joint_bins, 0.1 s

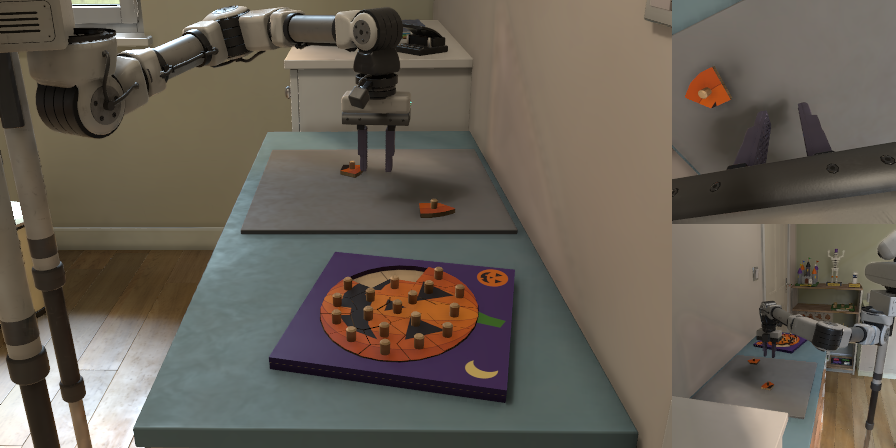R joints -46 100 83 107 79 94 52, 708 -74 862, 1 0 -100, -91 41 0, 32. Torso joints 507. Base. Camera 342 -1174 1229, 24 89 -38, 96 -26 -1

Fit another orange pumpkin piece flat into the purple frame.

118 126 127 128 129 130 154 74 128 128 128 128
